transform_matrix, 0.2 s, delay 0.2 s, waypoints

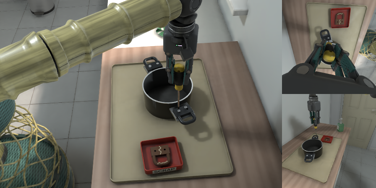R 830 -59 243, 1 0 -100, -100 5 -1, 27. Camera 845 -688 836, -13 67 -73, 99 14 -5
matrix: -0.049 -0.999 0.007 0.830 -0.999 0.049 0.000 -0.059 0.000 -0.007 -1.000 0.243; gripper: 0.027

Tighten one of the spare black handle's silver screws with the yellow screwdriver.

matrix: 0.713 -0.701 0.003 0.831 -0.701 -0.713 -0.002 -0.061 0.003 0.000 -1.000 0.243; gripper: 0.018
